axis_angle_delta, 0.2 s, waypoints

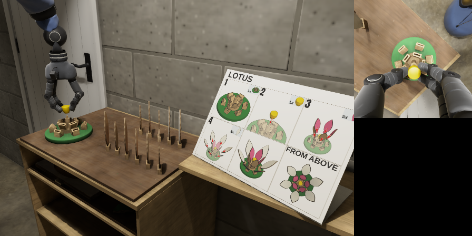R 321 -828 129, 0 -1 -100, 25 97 -1, 20, tips 0 -22 176, 15 21 177, -15 21 178. Base. Camera -790 -1011 511, 90 -21 -38, -22 -98 1

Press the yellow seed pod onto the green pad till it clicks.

position: -0.1 0.0 0.0; gripper: 0.5; thumb: 0.0 1.0 -0.4; index: 0.0 -0.7 -0.2; middle: 0.0 -0.9 -0.3
base: 0.0 0.0 0.0
